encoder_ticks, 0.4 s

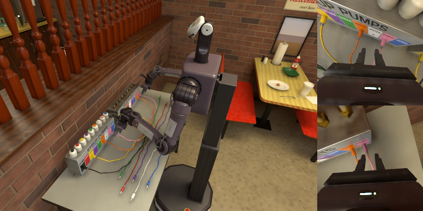R joints 14 40 -10 76 -51 -48 72, 558 -417 879, 37 -10 -92, -24 -97 1, 27. L joints 6 16 -29 95 6 -75 43, 529 162 885, 41 13 -90, 30 -95 1, 27. Torso joints 861. Base. Camera -48 1010 1878, 24 -76 -60, -94 -34 5
2212,2502,1939,2910,1464,1504,2872,27,2118,2233,1722,3131,2111,1197,2536,27,861,0,0,2048

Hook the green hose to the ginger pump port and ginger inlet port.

2103,2495,2040,3031,1443,1386,3069,27,2050,2327,1707,3238,2248,1113,2644,27,861,0,0,2048
